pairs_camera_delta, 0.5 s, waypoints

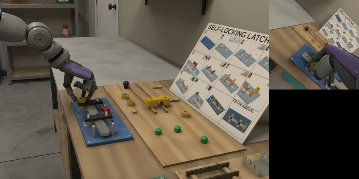R -170 24 861, -3 93 36, 89 -13 43, 19, tips 16 30 121, 24 59 122, 6 69 124, -8 29 65, -17 31 56. Base. Camera 376, 3 -94 -35

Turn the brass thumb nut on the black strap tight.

position x=+2 y=+1 z=-2 rotation rx=-0.3 ry=-0.4 rz=-0.3 grip=+12 thumb thumb_x=-1 thumb_y=-5 thumb_z=+1 index index_x=+0 index_y=+12 index_z=+1 middle middle_x=+0 middle_y=+2 middle_z=-1 ring ring_x=+0 ring_y=+2 ring_z=+9 little little_x=+0 little_y=+1 little_z=+12 | base forward=+0 left=+0 turn_left=+0.0
